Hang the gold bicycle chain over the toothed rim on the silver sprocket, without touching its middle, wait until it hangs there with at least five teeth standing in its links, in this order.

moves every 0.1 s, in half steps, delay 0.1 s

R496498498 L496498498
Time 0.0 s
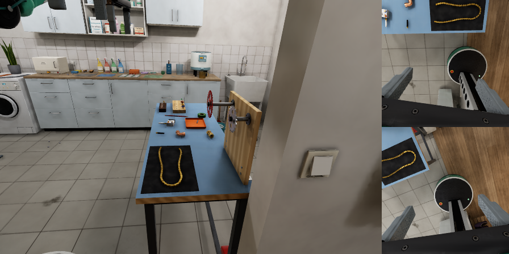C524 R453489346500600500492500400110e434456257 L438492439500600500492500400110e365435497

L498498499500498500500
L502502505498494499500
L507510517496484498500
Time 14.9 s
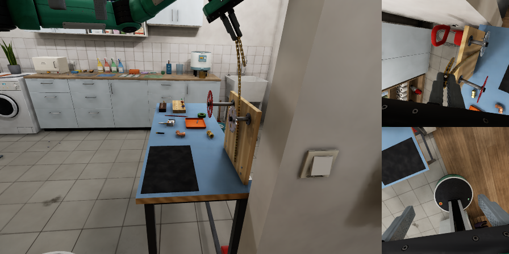C524 R453489346500600500492500400110e434456257 L538496419554584506416554491008e433475465

hold
hold
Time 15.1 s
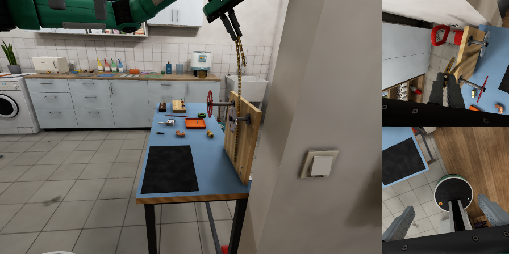C524 R453489346500600500492500400110e434456257 L538496419554584506416554491008e433475465

hold
hold
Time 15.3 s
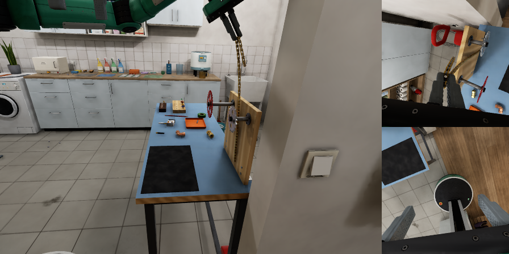C524 R453489346500600500492500400110e434456257 L538496419554584506416554491008e433475465

hold
hold
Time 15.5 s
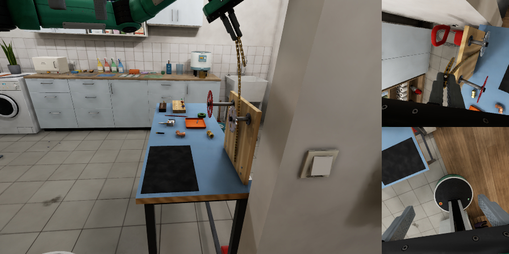C524 R453489346500600500492500400110e434456257 L538496419554584506416554491008e433475465

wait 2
L497496496500500500500
L497496496501500503500
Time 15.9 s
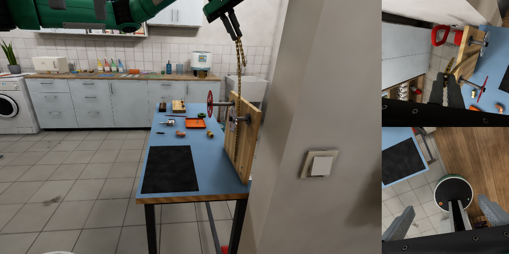C524 R453489346500600500492500400110e434456257 L538496419554584506416554491008e433475465

L496496496500500504500
L496496496499500506500
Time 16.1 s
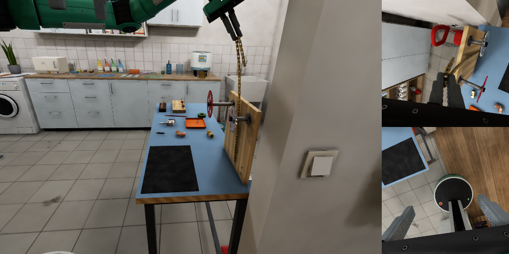C524 R453489346500600500491500400110e434456257 L538496419552585506415553491007e434475464

L495496497500500509500
L496496498499500511500
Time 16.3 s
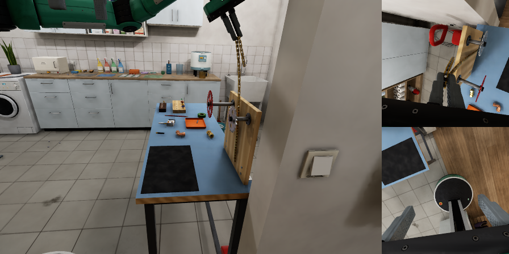C524 R453489346500600500492500400110e434456257 L538496419551586505415551491007e434475463

L496496498500500513500
L496496498499500515500
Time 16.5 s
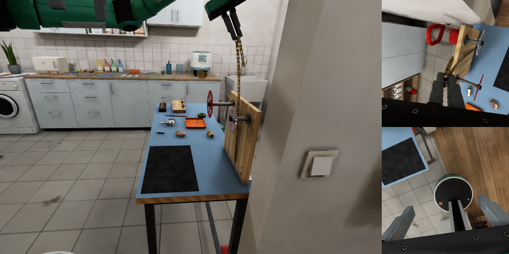C524 R453489346500600500491500400110e434456257 L538496419546589505412546490007e436474461

L496496498499500515500
L495496497499500515500
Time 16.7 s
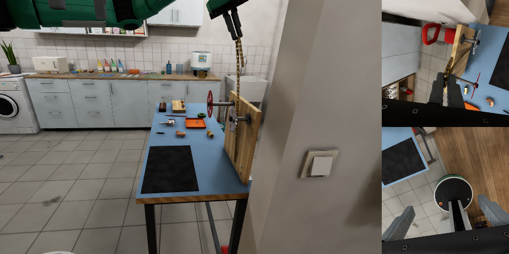C524 R453489346500600500491500400110e434456257 L538496419542591505410542490007e437473459

L495494497499500515500
L495494497499500515500
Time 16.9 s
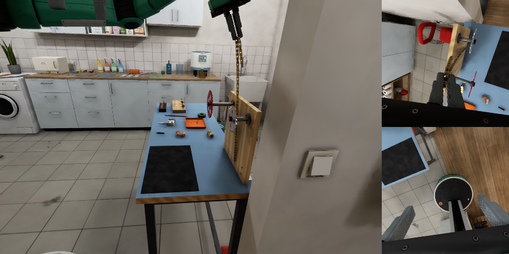C524 R453489346500600500491500400110e434456257 L538496419535594504407535490007e439471456

L496496498500500513500
L496496498500500513500
